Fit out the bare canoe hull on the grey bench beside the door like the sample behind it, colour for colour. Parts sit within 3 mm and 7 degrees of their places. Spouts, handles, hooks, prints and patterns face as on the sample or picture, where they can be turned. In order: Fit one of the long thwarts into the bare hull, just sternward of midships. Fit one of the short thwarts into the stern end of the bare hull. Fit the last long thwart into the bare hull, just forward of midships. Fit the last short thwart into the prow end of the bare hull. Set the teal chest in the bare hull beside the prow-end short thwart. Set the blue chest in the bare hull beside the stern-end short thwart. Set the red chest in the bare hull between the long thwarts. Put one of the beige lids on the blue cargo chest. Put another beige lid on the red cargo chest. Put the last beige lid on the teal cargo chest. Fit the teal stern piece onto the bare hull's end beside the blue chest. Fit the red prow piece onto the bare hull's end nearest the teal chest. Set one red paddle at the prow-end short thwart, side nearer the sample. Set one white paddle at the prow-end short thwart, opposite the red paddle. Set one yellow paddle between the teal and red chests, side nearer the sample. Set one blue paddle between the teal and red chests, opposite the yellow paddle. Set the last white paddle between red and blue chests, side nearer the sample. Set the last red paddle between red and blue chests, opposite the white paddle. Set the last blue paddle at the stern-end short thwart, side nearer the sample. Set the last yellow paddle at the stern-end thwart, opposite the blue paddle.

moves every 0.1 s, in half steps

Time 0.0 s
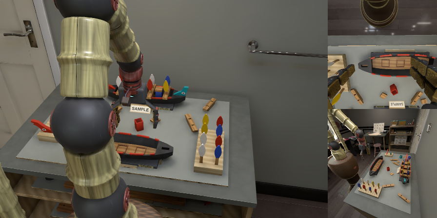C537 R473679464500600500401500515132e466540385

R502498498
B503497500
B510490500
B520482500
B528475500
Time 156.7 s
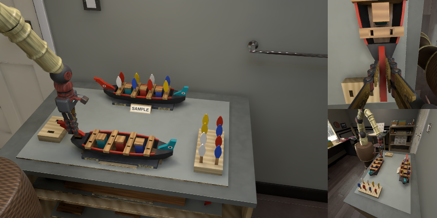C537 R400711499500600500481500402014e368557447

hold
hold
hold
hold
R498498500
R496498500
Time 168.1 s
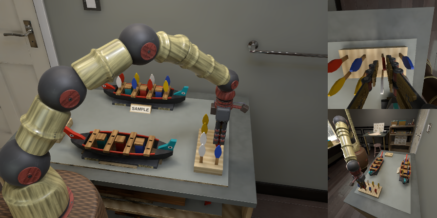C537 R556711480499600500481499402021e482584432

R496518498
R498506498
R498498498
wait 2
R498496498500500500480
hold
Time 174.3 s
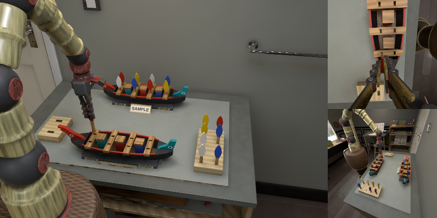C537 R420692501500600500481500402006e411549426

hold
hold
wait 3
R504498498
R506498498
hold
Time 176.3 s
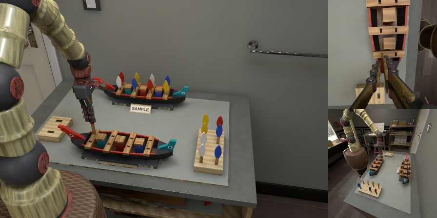C537 R420697501500600500481500402006e412551429

R502508498
R502508498
R502508498
R502508498
R502508498
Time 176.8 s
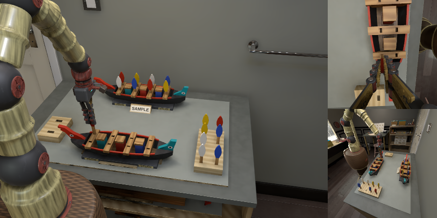C537 R420700501500600500481500402006e412553431

R500508496
R500508496
R502510496
R502510498
R502508498
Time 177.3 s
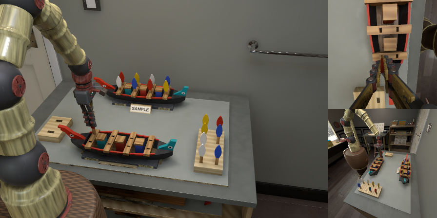C537 R420703501500600500481500402006e412554433

R502508498
R502508496
R502508496
R502508498
R500508498
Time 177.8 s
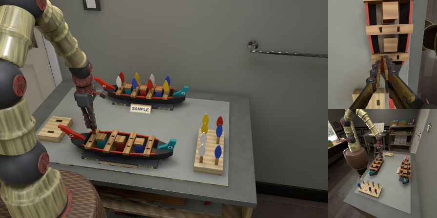C537 R420706501500600500481500402006e412555435

R500508498
R502506498
R502496498
hold
hold
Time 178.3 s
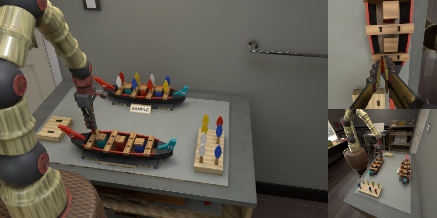C537 R420707501500600500481500402006e412556436

R502498496
hold
hold
R502496498500500500514
hold
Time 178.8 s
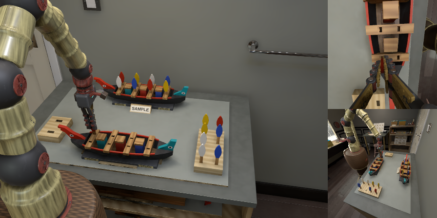C537 R420707501500600500481500402006e412556436

hold
hold
hold
hold
R502488496
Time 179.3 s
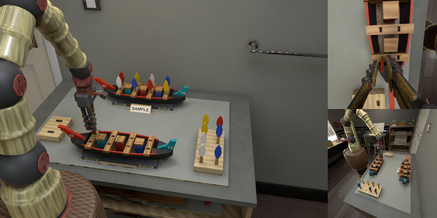C537 R420707501500600500481500402020e412556436

R502470496
R506444498
R516424495
R542428491
R578450487
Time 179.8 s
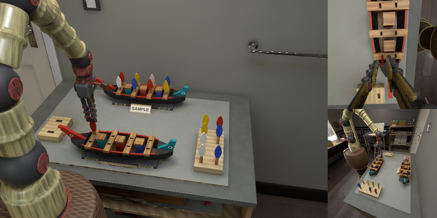C537 R424693500500600501481501402020e413549426

R599472483
R607482482
R607488482498500500500
R607490480
R605492480
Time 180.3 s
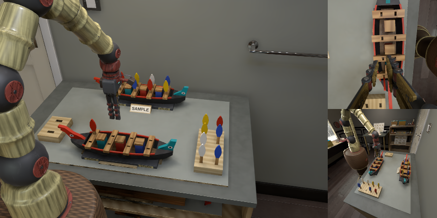C537 R449688497499600500481500402020e423549424

R607494480
R607496478
R607498480
R605500482
R605502480
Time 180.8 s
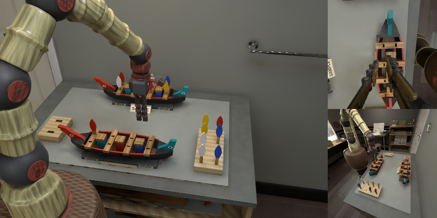C537 R477687492499600500481500402020e435552425

R605502480
R605502482
R605504482
R603508481
R603510481
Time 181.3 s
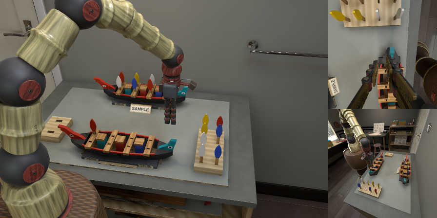C537 R509689487499600500481499402020e450558427

R603510483
R597512483
R589516483
R576518487
R560522490
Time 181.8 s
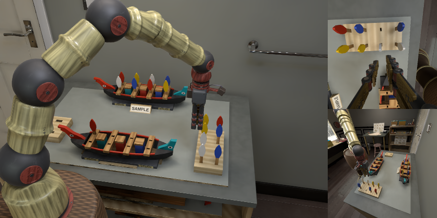C537 R535693484499600499481499402020e465567429

R540522491
R520522493
R506514498
R498506498
hold
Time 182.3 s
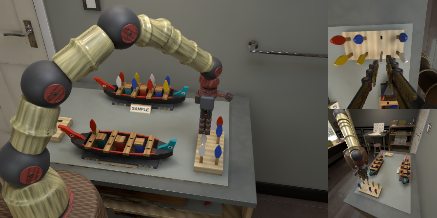C537 R541699483500600499481499402020e470572431

R498496498
hold
hold
hold
R494496498
hold
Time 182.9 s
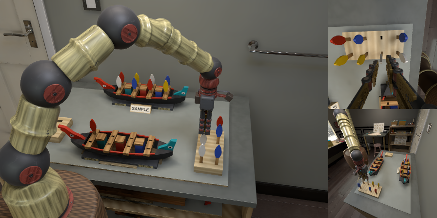C537 R541699483500600499481499402020e470571430

hold
R496496498
hold
hold
R498506500
R498520500
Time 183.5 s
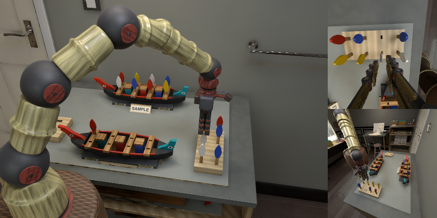C537 R540699483500600499481500402020e470572431

R498534500
R498538500
R498538498
R498534498
R496526498
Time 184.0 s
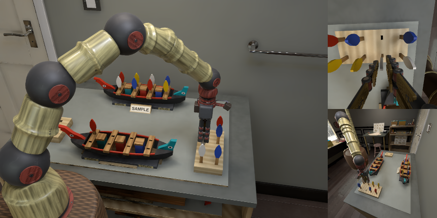C537 R540711483500600499481499402020e473577433

R496518498
R498506498
hold
hold
hold
R498496498502500500480
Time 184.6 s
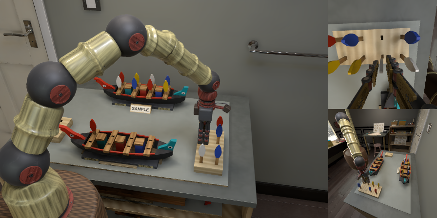C537 R540713483500600499481499402020e474579434

hold
hold
hold
hold
hold
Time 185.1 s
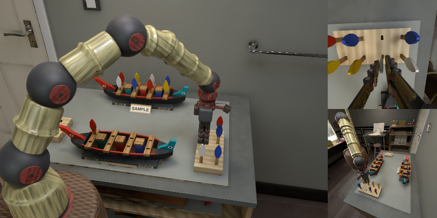C537 R540713483500600500481500402012e474578433

hold
hold
hold
hold
R496490498
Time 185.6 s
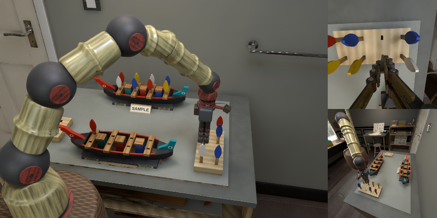C537 R540713483500600500481500402006e474578433

R496480498
R498470498
R498464498
R498460498
R498450500
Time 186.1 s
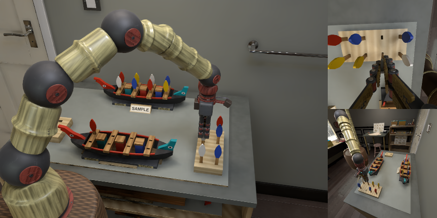C537 R540705483500600500481500402006e472575432

R498446498
R498450498
R498460498
R498468498
R498478498
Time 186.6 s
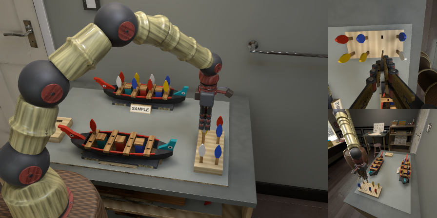C537 R540694483500600500481500402006e469570430

hold
hold
hold
R494478498
R486458498
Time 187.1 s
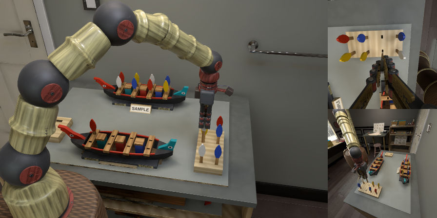C537 R540691483500600500481500402006e468569429

R464438501
R440432500
R422432503
R412442503
R406454505498500502500
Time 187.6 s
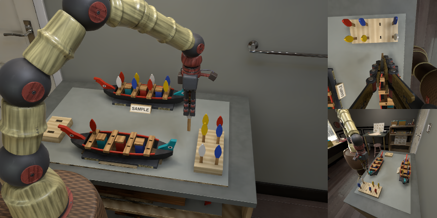C537 R522676484501600500481501402006e454556424

R404462503
R400468503
R398472503
R396476503
R394480504
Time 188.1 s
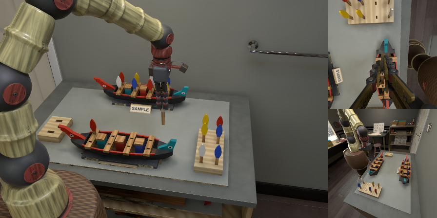C537 R495669485501600500481500402006e437547417

R394486504
R394490506
R394492506
R394496504
R394500504
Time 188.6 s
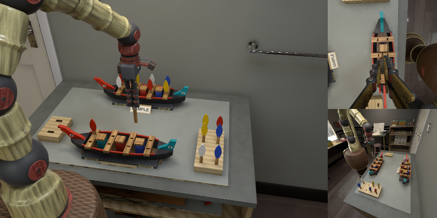C537 R470667486501600500481500402006e423542410

R396504503
R396508503
R396514503
R398520503
R400524503
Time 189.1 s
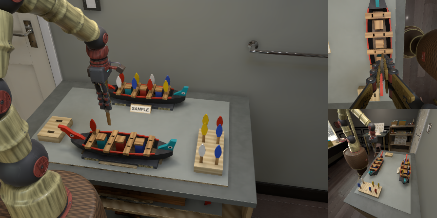C537 R439671487501600500481500402006e414541406

R404532505
R408542503
R422550503
R440556500
R466556499
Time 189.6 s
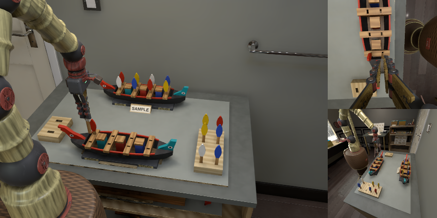C537 R419684488500600499481499402006e410543411

R486552498
R498540498
R500528496
R500512496
hold
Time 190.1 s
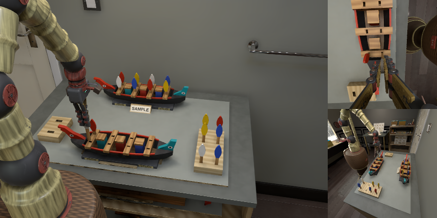C537 R418692488499600500481500402006e410546417

hold
hold
hold
hold
R504498498
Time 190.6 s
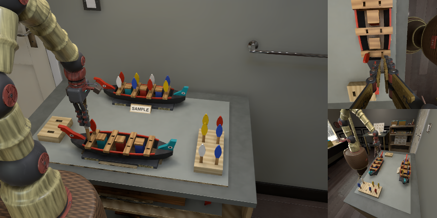C537 R418692488500600500481500402006e410546418

R506498498
hold
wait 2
R500500498
R500502498
R500504498500502500500
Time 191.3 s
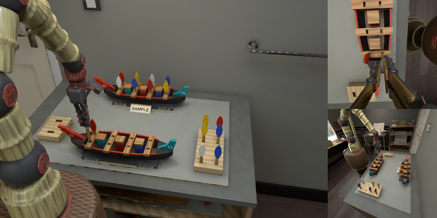C537 R418693489500600500481500402006e410547418

R500506498
R500508496
R502508496
R502508496
R502508498
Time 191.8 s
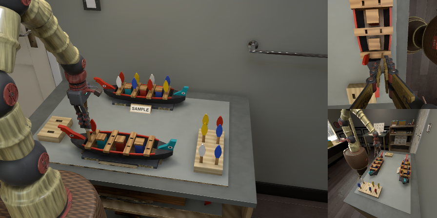C537 R418696488500600500480500402006e410548420

R500508498
R500508498
R502508498
R502508498
R502508498
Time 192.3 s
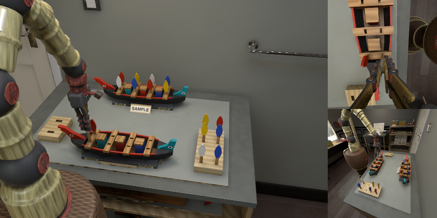C537 R418699489500600500480499402006e411549422

R500508496
R500506496
R500506498
R502508498
R502510498
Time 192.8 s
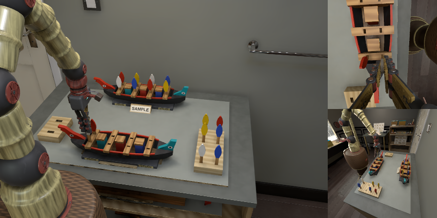C537 R418701488500600499481499402006e411550424

R502508498
R500506498
R500506498
R500508496
R502508498
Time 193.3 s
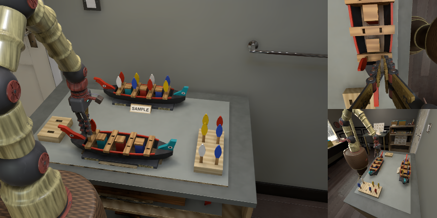C537 R418704488500600499480499402006e411551426

R502508498
R502508498
R500508498
R500508498
R500508498
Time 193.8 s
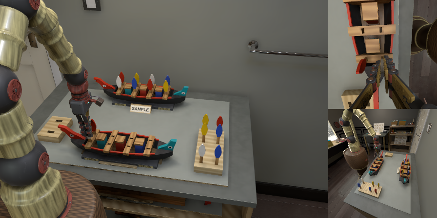C537 R418707489500600499480499402006e411553428

R502498498
hold
hold
R500498496
hold
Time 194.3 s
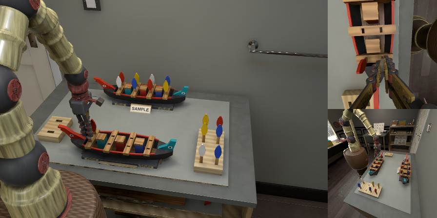C537 R418707489500600499480499402006e411553428

hold
R500498496500500500514
hold
hold
hold
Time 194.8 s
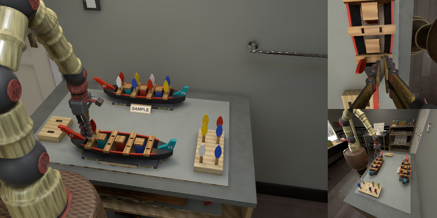C537 R418707488500600500480500402009e411553428

R502496498
hold
R502490498
R502472498
R506452498
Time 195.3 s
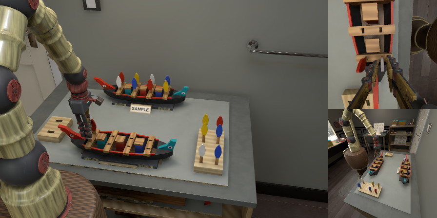C537 R418705488500600500481500402020e411551426

R518430499
R538424501
R570442504
R598468505
R610482506
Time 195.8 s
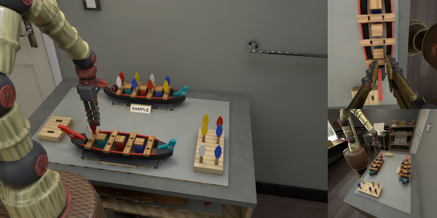C537 R428690489500600500481500402020e415546418

R612488508
R612490506
R612492504
R612492504
R610496504
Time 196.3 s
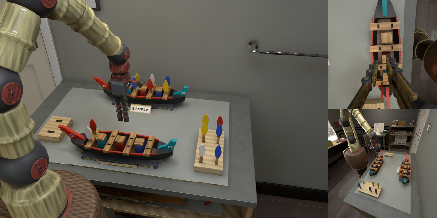C537 R461687492499600500480500402020e426549422

R610498506
R612500506
R612500506
R610502506
R608502506
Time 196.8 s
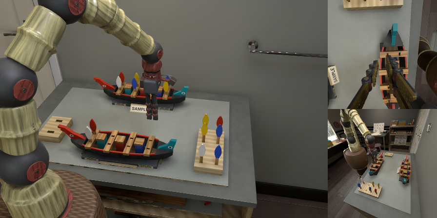C537 R491688495499600500481499402020e441555428

R608504506
R608506506
R608508506
R606510504
R604512507
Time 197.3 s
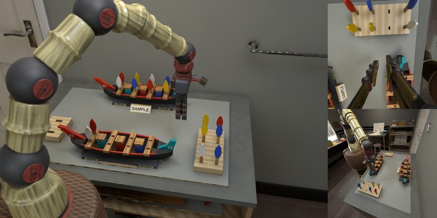C537 R520690497499600499481499402020e458565434

R596516507
R586518505
R568520504
R550520502502498498500
R528522501
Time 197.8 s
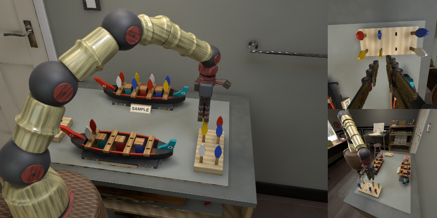C537 R541695499499600499481499402020e471577438

R510518500
R500508498
hold
hold
hold
